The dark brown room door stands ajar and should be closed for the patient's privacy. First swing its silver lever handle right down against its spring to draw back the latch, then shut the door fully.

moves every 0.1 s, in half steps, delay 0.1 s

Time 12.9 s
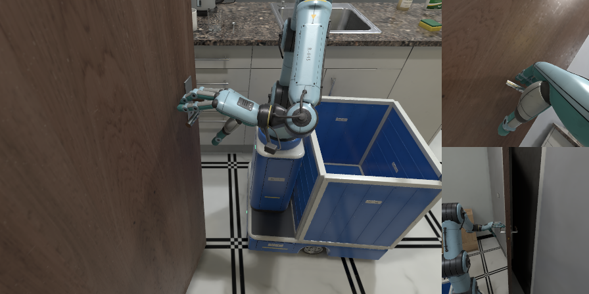C544 R486618395427564523437424515114t518487647i525624648m505625649r485625645l467623622e564540468

R498552510537500486500
R502548514541500484500
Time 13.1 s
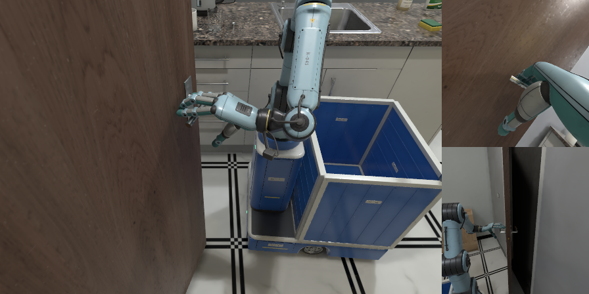C544 R486622395429564529435425508114t518487647i525624648m505625649r485625645l467623622e564541466

R506544519543500483500
R508546523543500483500i500496501
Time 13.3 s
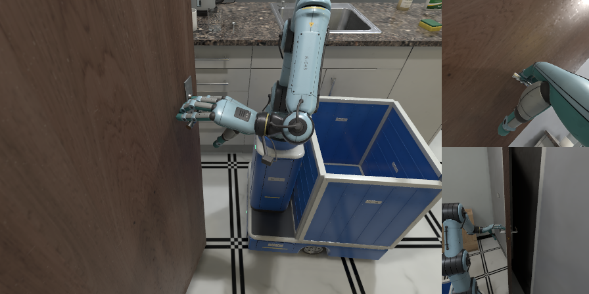C544 R486625397432563536432427499114t518487647i525628647m505625649r485625645l467623622e563541463

R510544528543500483500i500495502
R510542533543500483500i501493502
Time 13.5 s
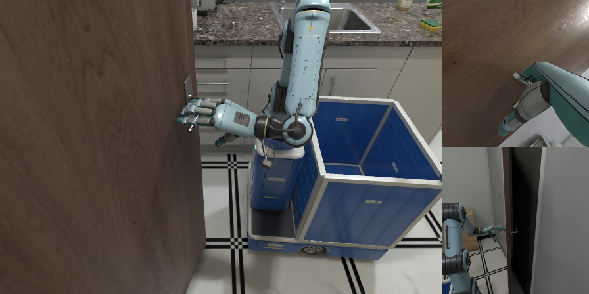C544 R487628399434561544429430491114t518487647i525629647m505625649r485625645l467623622e563542462

R512540538545500482500i501492503
R512536538543500483500i500490504
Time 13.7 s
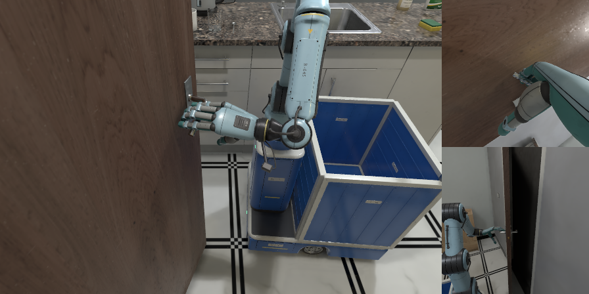C544 R488631401437559551426435482114t518487647i525629646m505625649r485625645l467623622e563542460

R511530535536500487500i500490504
R508522529526500491500i499488504
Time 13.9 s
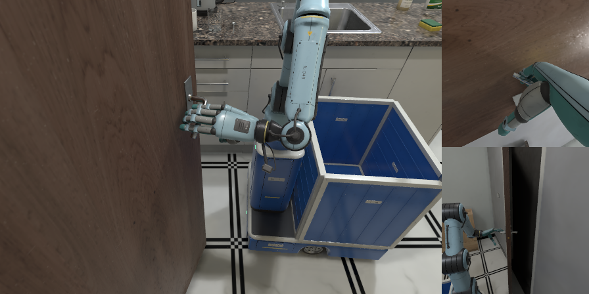C544 R489634404439555557423441475114t518487647i526630646m505625649r485625645l467623622e563542460

Ri499488504
R504510514507502497500i498488504
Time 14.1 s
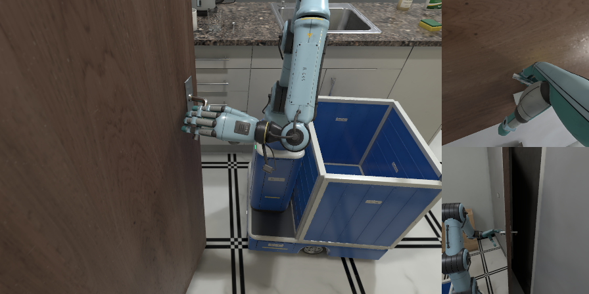C544 R490635406440552561422445470114t518487647i526629647m505625649r485625645l467623622e563542459

R502508510i498486505
Ri498483505
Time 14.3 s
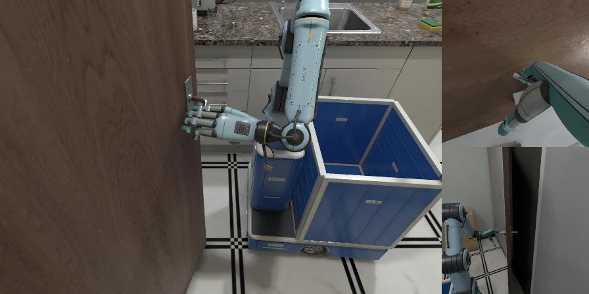C544 R490635406440551562422445470114t518487647i526631646m505625649r485625645l467623622e563542459

Ri499482506
Ri499481506
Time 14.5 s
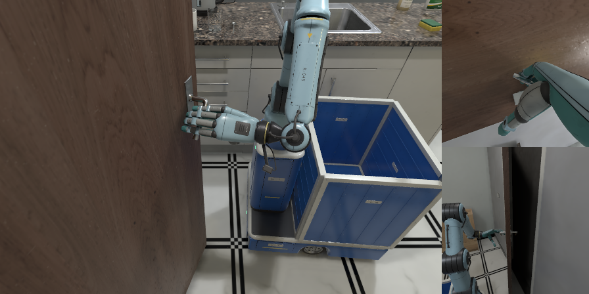C544 R490634406440551562422446470114t518487647i526630646m505625649r485625645l467623622e563542459

R496512515i498481505
R487512519499498498500i498481505
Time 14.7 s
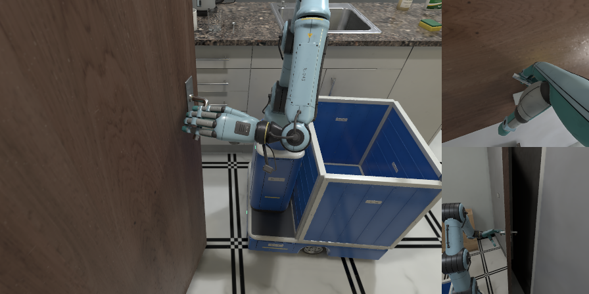C544 R490634406440551562422445470114t518487647i526628647m505625649r485625645l467623622e563542459

R469510529501496497500
R446510537501492497500
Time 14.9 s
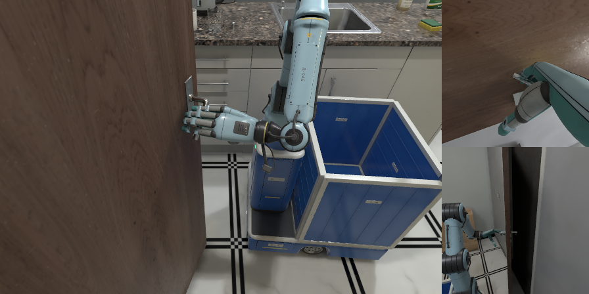C544 R489635407440551561422445469114t518487647i525624648m505625649r485625645l467623622e563542459

R422510545502488499500
R399510553499484498500
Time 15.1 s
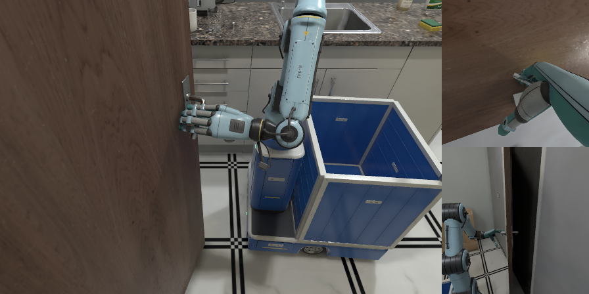C544 R485634408438551560423446467114t518487647i524622649m505623649r485624645l467623622e562542461

R386510554499480498500i500487503m500503500e483488545
R380510555499480498500i500488503
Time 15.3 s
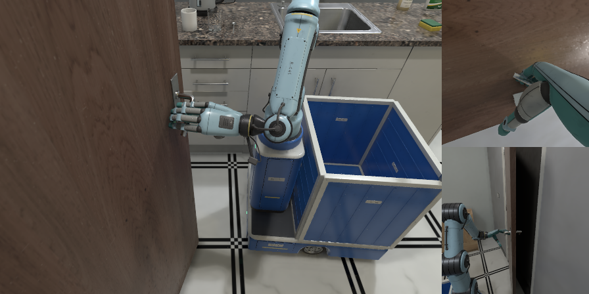C544 R476634412436551557425446463114t518487647i524622649m505623649r485625645l467623622e561541465

R378510551500478500500m500503500
R377510548500478500500m500504500
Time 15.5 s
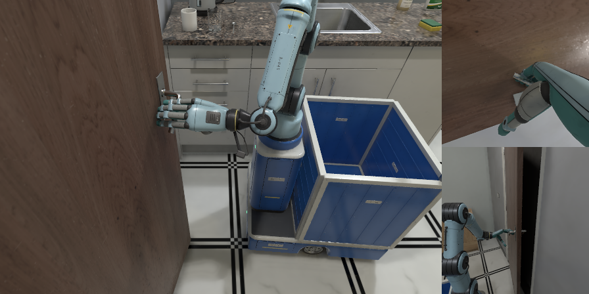C544 R466634415433551553427446459114t518487647i524621649m505623649r485625645l467623622e560540468

R379510542502478499500i500488503
R384510538501480497500i500487503
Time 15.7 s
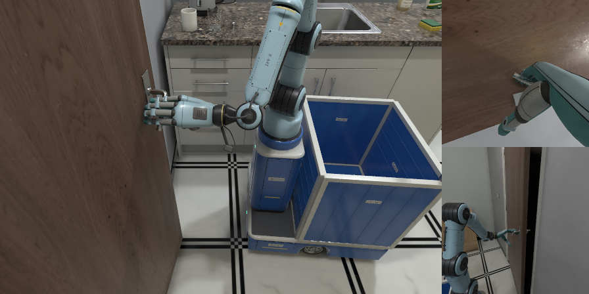C544 R456634418429551549429446455114t518487647i525622649m505623649r485625645l467623622e558540470

R392510532499482498500
R403510527500482500500m500505500
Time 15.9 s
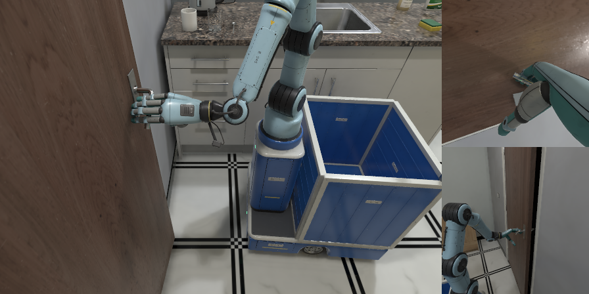C544 R446634420427551545432446451114t518487647i525621649m505623649r485625645l467623622e556540471

R418510523500486500500m499505500
R432510519500488500500
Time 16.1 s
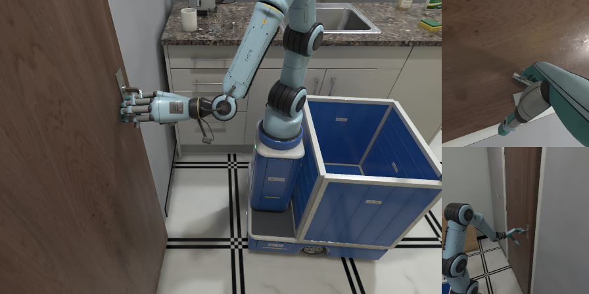C544 R438634421425551542434446448114t518487647i525621649m505623649r485625645l467623622e554541472

R450510515500490500500
R464510513m499505499
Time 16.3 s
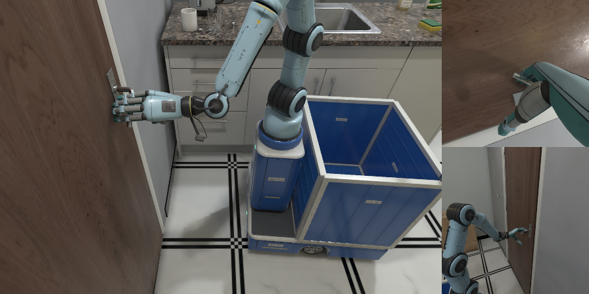C544 R433634422424551539436446446114t518487647i525621649m505624649r485625645l467623622e552541471

R479510512
R490510511
